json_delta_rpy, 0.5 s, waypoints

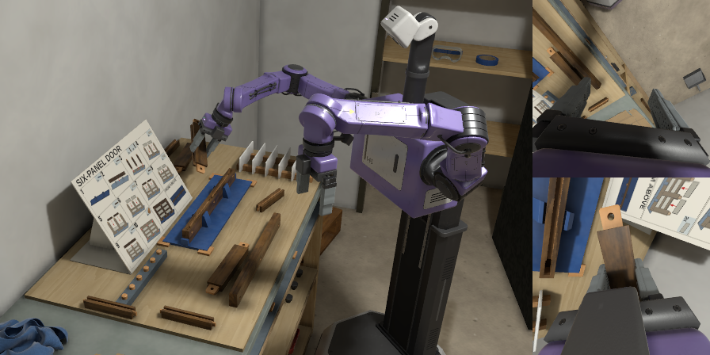R 549 -421 1007, 48 -20 -85, 86 -9 50, 44. L 529 255 1193, 0 0 -100, 0 100 0, 94. Base. Camera 1187 1267 1924, -40 -77 -49, -89 45 3

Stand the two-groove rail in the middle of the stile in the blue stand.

{"right": {"position": {"x": 13.3, "y": 83.2, "z": 34.8}, "rotation": {"roll": -40.4, "pitch": 3.7, "yaw": 19.5}, "grip": 0.35}, "left": {"position": {"x": -0.1, "y": 0.4, "z": 0.0}, "rotation": {"roll": -0.1, "pitch": 0.0, "yaw": 0.0}}}
